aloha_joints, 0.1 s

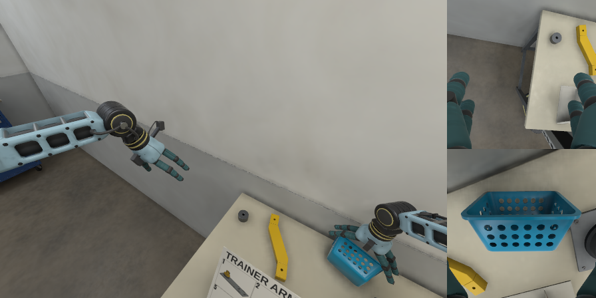R joints 81 48 -118 69 96 -55 152, 519 -364 128, 1 -1 -100, -66 -75 0, 112, tips 19 -91 116, 19 91 116, -19 91 115, -19 -91 116. L joints 110 70 -110 105 -83 65 -69, 525 290 378, 31 -21 -93, -25 -96 14, 112, tips 19 66 131, 19 -66 131, -19 -66 131, -19 66 131. Torso joints 926. Base. Head 12 38. Camera 139 19 790, 77 17 -61, 22 -98 0
[1.925, 1.216, -1.926, 1.834, -1.454, 1.135, -1.208, 1.00, 0.019, 0.066, 0.131, 0.019, -0.066, 0.131, -0.019, -0.066, 0.131, -0.019, 0.066, 0.131, 1.416, 0.842, -2.064, 1.210, 1.681, -0.954, 2.652, 1.00, 0.019, -0.091, 0.116, 0.019, 0.091, 0.116, -0.019, 0.091, 0.115, -0.019, -0.091, 0.116, 0.926, 0.000, 0.000, 0.000, 0.217, 0.655]

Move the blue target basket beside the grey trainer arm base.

[1.925, 1.217, -1.926, 1.835, -1.454, 1.135, -1.209, 1.00, 0.019, 0.066, 0.131, 0.019, -0.066, 0.131, -0.019, -0.066, 0.131, -0.019, 0.066, 0.131, 1.345, 0.797, -2.052, 1.131, 1.688, -0.907, 2.627, 1.00, 0.019, -0.091, 0.116, 0.019, 0.091, 0.116, -0.019, 0.091, 0.116, -0.019, -0.091, 0.116, 0.926, 0.000, 0.000, 0.000, 0.217, 0.655]
